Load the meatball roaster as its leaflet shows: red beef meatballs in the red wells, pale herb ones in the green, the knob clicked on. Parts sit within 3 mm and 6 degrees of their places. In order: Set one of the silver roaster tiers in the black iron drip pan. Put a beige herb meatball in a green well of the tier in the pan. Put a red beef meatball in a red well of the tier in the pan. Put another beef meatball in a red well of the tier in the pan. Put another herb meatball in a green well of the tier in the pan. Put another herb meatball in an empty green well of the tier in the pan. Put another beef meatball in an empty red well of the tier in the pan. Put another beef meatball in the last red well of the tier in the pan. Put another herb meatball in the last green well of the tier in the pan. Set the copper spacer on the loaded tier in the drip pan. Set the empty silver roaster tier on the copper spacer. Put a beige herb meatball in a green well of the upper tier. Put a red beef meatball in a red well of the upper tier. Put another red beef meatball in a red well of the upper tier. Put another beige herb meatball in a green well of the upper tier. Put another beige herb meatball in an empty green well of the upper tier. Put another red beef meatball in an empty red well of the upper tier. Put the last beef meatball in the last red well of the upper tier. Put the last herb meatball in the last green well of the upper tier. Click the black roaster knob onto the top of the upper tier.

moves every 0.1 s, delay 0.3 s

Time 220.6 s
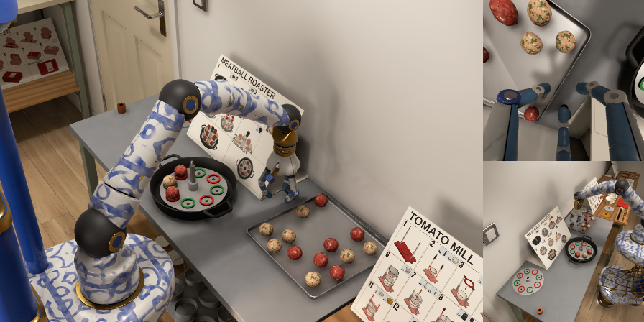C537 R530788586498600499442500582046t500469646i527515646m473515646e467691550

R505505501
R502502500
hold
hold
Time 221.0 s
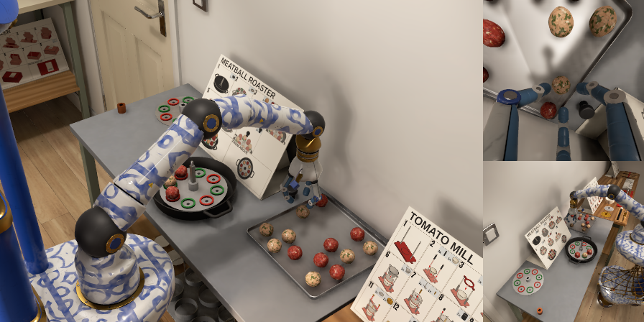C537 R543793587499600500441499581046t500469646i527515646m473515646e477702551

R500509500
R501518500
R501522500
R501521500t500501500i498499500m502499500
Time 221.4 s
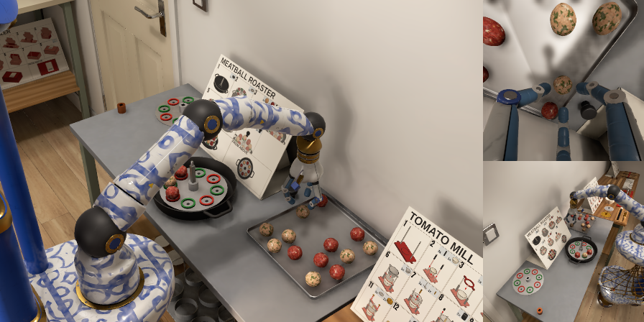C537 R544794587499600501441499581046t500469646i527515646m473515646e477702550

R500516500t500504500i496498500m504498500
R500510500
R500504500t500504500i496498500m504498500
Rt500504500i496498500m504498500
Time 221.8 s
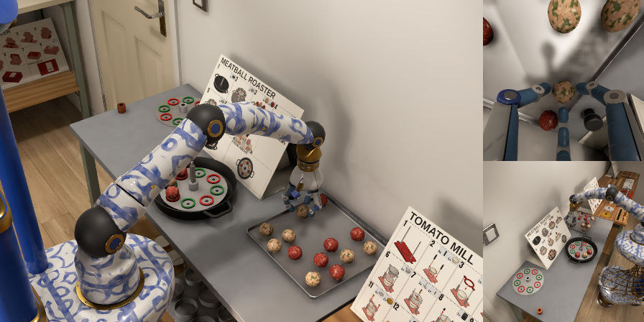C537 R544802587499600500441499581046t500469646i527515646m474515646e479706551

R500500500i499500500
Rt500501500i497498499m503498499
R499498500t500505498i492495497m507496497
R499488500i491495496m508495496
